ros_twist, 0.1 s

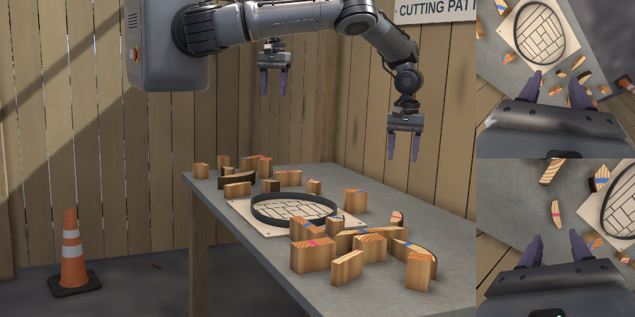R 603 -285 228, 0 0 -100, -73 68 0, 53. L 356 51 385, 0 0 -100, -65 76 0, 54. Base. Camera -338 -1415 520, 36 91 -21, 93 -36 1

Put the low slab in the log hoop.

right_twist: {linear: {x: -0.002, y: 0.001, z: -0.147}, angular: {x: 0.00, y: 0.00, z: 0.00}}
right_gripper: {position: 0.053}
left_twist: {linear: {x: 0.093, y: 0.199, z: -0.144}, angular: {x: -0.01, y: 0.00, z: 1.80}}
left_gripper: {position: 0.050}
cmd_vel: {linear: {x: 0.000, y: 0.000}, angular: {z: 0.00}}
